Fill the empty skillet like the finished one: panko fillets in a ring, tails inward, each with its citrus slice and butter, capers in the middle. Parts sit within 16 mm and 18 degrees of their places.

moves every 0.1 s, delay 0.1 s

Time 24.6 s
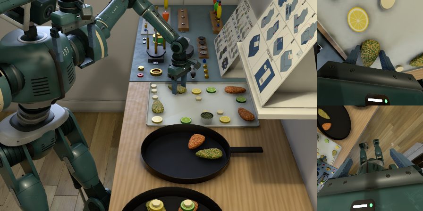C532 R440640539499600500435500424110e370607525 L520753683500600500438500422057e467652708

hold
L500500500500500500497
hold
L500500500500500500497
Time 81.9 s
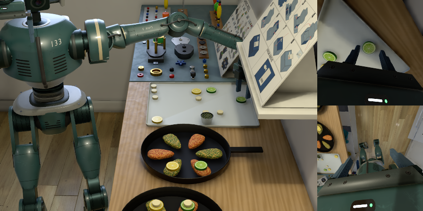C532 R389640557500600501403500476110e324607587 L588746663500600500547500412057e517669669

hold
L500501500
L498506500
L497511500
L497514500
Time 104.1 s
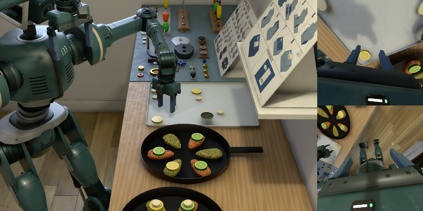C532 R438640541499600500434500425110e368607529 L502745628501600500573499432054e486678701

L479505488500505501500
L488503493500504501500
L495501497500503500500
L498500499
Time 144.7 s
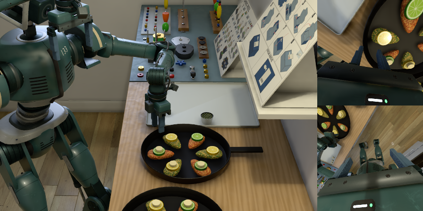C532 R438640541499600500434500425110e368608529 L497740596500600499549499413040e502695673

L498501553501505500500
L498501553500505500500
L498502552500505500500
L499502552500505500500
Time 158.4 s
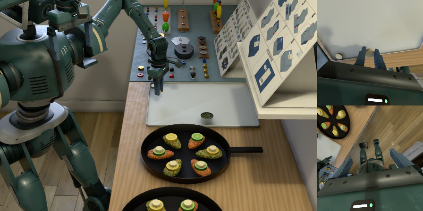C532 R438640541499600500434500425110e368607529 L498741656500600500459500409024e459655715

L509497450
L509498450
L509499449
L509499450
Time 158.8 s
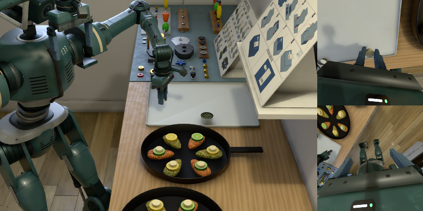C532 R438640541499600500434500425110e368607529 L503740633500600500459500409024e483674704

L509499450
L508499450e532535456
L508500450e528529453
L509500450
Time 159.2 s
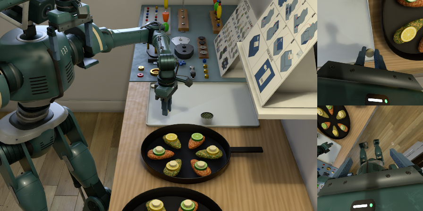C532 R438640541499600500434500425110e368608529 L507740611500600500459500409024e497690686

L509501450
L508501454
L506502461
L505503471
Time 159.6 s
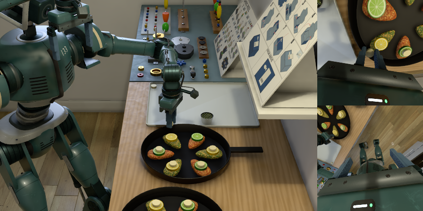C532 R438640541499600500434500425110e368608529 L510740592500600500459500409024e503697666

L503502481
L502501490
hold
hold
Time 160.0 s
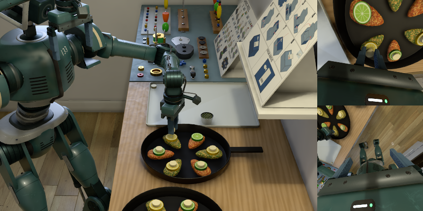C532 R438640541499600500434500425110e368608529 L511741587500600500459500409024e504698661

L500500500
hold
L500502500
L500506500
L500509500
L500511500
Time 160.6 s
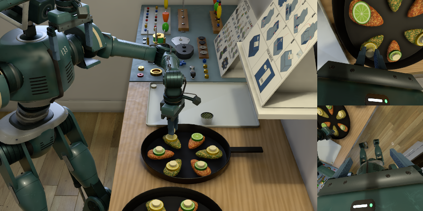C532 R438640541499600500434500425110e368608529 L511743587500600500459500409024e504699661

L500509500
L500506500
L500503500500500500512
hold
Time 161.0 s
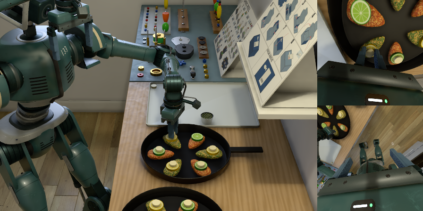C532 R438640541499600500434500425110e368608529 L511746587500600500459500409025e504700661

hold
hold
L500498500
L500494501
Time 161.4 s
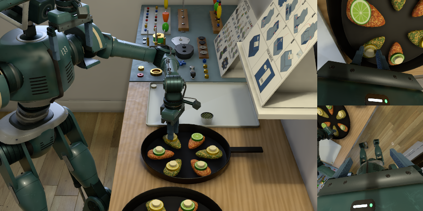C532 R438640541499600500434500425110e368608529 L511746587500600500459500409036e504700661

L499489504500499500500
L498485510500498500500
L497487521500497500500
L495494532500496500500
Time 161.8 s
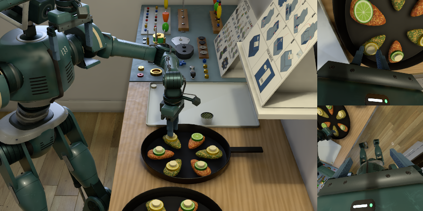C532 R438640541499600500434500425110e368608529 L510741590500600500461500408036e503698665

L493500541500495500500
L492501546500495501500
L492501549500495501500
L492501549500496500500
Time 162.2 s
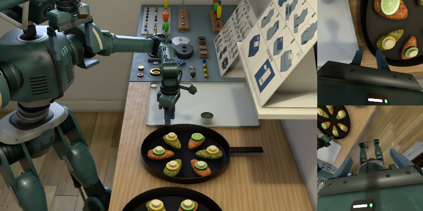C532 R438640541499600500434500425110e368608529 L507741607500600500467500406036e497691684

L492501550500496500503
L492501550500495500500
L492501549500495500500
L492501549501495500500
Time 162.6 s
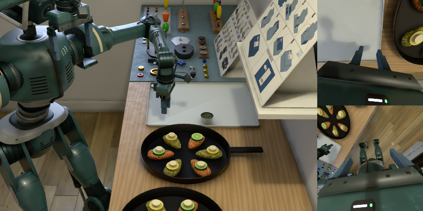C532 R438640541499600500434500425110e368608529 L504741628500600499474500404039e484676703

L492501550501495501500e459460529
L491501550500495501500
L492501549500496500500
L492501550500496500500
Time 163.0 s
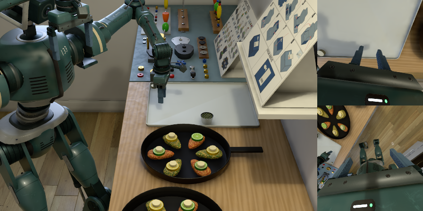C532 R438640541499600500434500425110e368607529 L500741649500600500481500402039e466659713

L492502550500495500500
L492504550501495500500
L492506550501495500500
L492507549500495500500e467489504
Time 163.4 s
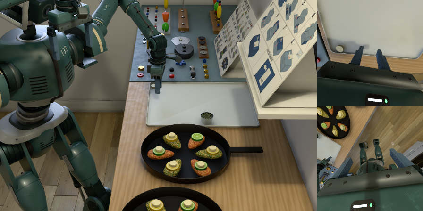C532 R438640541499600500434500425110e368607529 L497742667500600500486500401039e453650716

L492508546500495500500
L493507539500496500500
L495505529501496501500
L497503518501496500500
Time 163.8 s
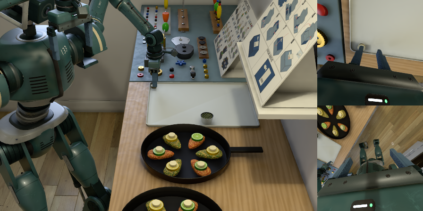C532 R438640541499600500434500425110e368607529 L494745687500600499493499400039e440646717

L499502510
L500501504500499500500
L500500500
hold
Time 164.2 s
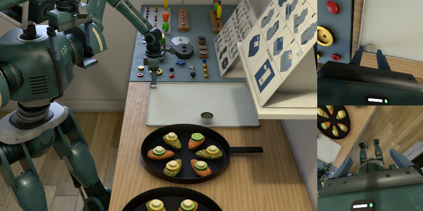C532 R438640541499600500434500425110e368607529 L493746692500600500497500400039e438646717

hold
L500500500
L500501500
L500506500
L500511500
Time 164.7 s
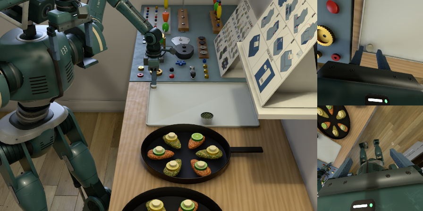C532 R438640541499600500434500425110e368607529 L493746692500600500497500400039e439646717

L500514500
L500514500500500500497
L500511500
L500507500
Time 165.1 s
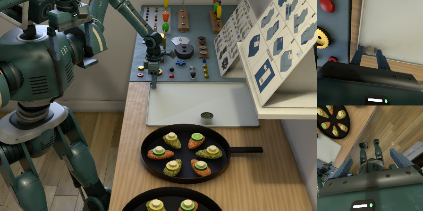C532 R438640541499600500434500425110e368607529 L493752692500600500497500400036e443648717

L500503500500500500497
hold
hold
L500500499500500500497
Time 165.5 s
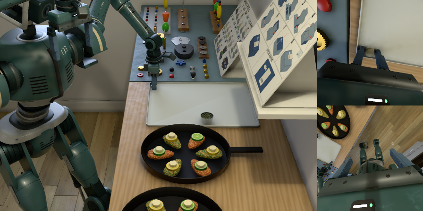C532 R438640541499600500434500425110e368607529 L493753692500600500497500400033e443648717

hold
L500500500500500500497
hold
L500500500500500500497
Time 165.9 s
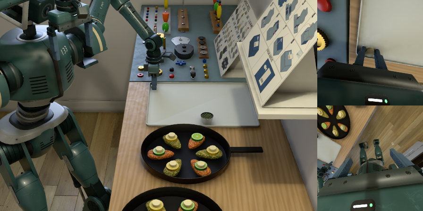C532 R438640541499600500434500425110e368607529 L493753691500600500497500400027e443648717

hold
L500500500500500500497
hold
L500497500
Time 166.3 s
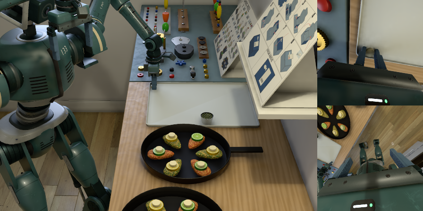C532 R438640541499600500434500425110e368607529 L493753691500600500497500400024e443648717

L500493500
L501488497
L503484492
L507483483e500500500
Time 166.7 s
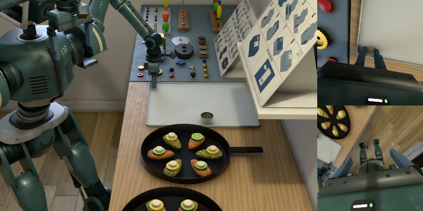C532 R438640541499600500434500425110e368607529 L493750691500600500497500400024e442646717

L511485472e511505500
L515487461
L518487455
L519489452
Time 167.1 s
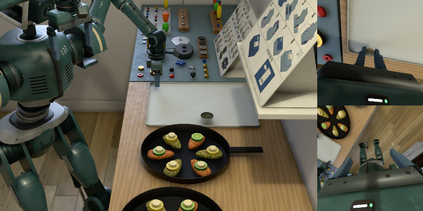C532 R438640541499600500434500424110e368607529 L498743678500600500497500400024e449649716

L520492450
L520495449
L520498449
L520499450
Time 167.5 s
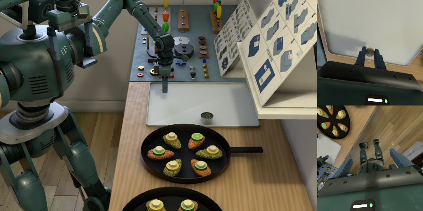C532 R438640541499600500434500425110e368607529 L506740657500600500497500400024e468659712

L520499449
L520499449
L521499449
L521499449
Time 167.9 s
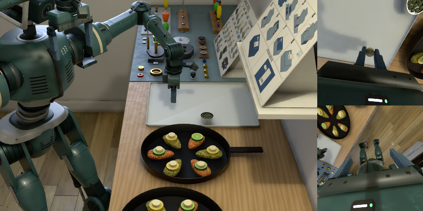C532 R438640541499600500434500425110e368607529 L515740636500600500497500400024e486678701

L520499449
L519499449e529532453
L520500448
L520500449
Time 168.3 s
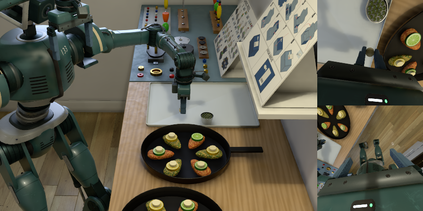C532 R438640541499600500434500425110e368608529 L524740615500600500497500400024e499692681

L519501450
L518502454
L515503462
L511503472
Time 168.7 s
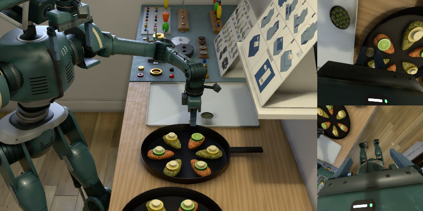C532 R438640541499600500434500425110e368608529 L532740594500600501497501400024e504698661

L507502482
L504501491
hold
hold
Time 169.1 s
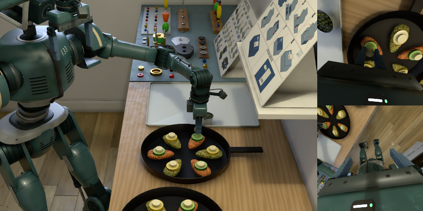C532 R438640541499600500434500425110e368608529 L535741588500600500497500400024e505698655

L500500500
hold
L500502500
L500506500
L500509500
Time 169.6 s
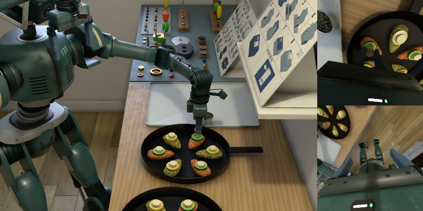C532 R438640541499600500434500425110e368608529 L535742588500600500497500400024e505699655

L500511500
L500509500
L500507500
L500503500500500500512
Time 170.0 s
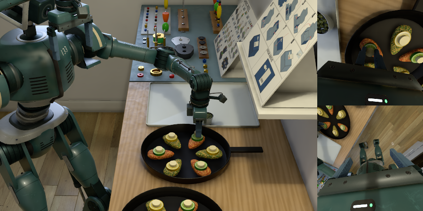C532 R438640541499600500434500425110e368608529 L535745588500600500497500400024e505700655

hold
L500500500
hold
L500498500
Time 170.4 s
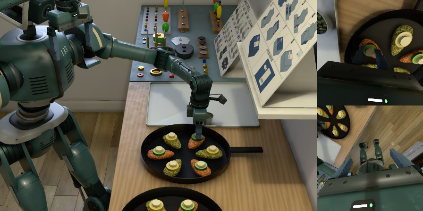C532 R438640541499600500434500425110e368608529 L535746588500600500497500400036e505700655

L500493500
L502488504500500500506
L504486510
L506488519500500500513
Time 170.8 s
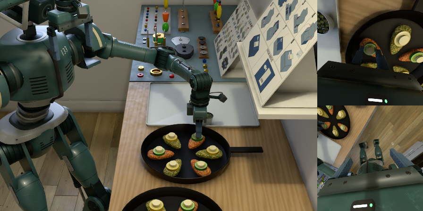C532 R438640541499600500434500425110e368608529 L535743589500600500497500400042e505699657

L508494527
L510499532500500500509e497492525
L511501533e496492525
L511501533500500500507e495492525
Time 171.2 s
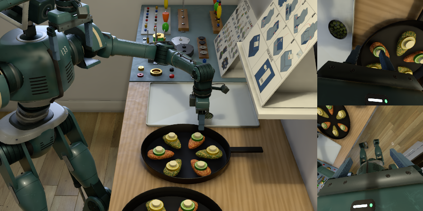C532 R438640541499600500434500424110e368607529 L539740600500600500497500400060e504696667

L511503532
L511504532
L511505532
L509504527
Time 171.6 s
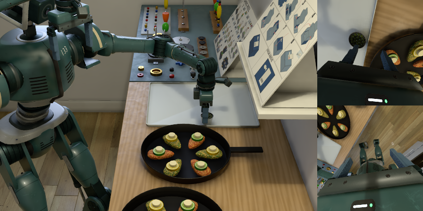C532 R438640541499600500434500425110e368608529 L543742614500600500497500400067e501693676

L506504518
L503502509
hold
hold
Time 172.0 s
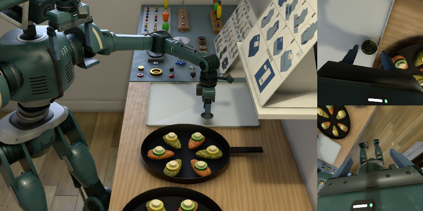C532 R438640541499600500434500425110e368608529 L545743621500600500497500400067e499692680

hold
L501505500
L501510500
L501513501
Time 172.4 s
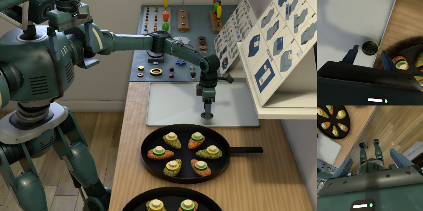C532 R438640541499600500434500425110e368607529 L546744621500600500497500400067e499693679

L501512500500500500497
L501510500
L500506500500500500497
L500503500
